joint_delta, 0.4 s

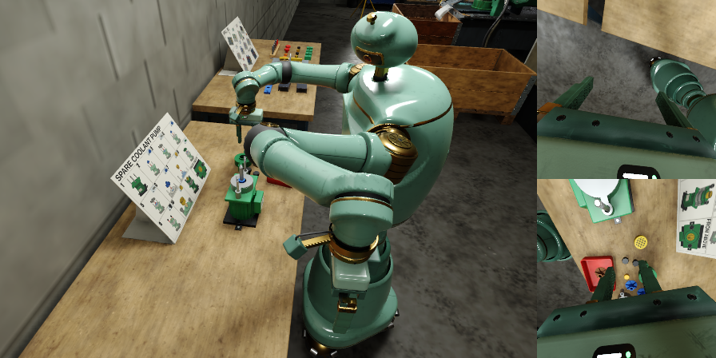R joints 92 28 -79 102 -136 123 124, 470 -98 226, 0 0 -100, 100 -6 0, 42. L joints 111 14 68 109 24 129 5, 205 580 360, 0 0 -100, 0 -100 0, 110. Torso joints 317. Base. Camera 299 899 853, 7 -78 -63, -99 -10 2

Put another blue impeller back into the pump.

R424665489545493413426500 L500500500501501500500500 B500500500
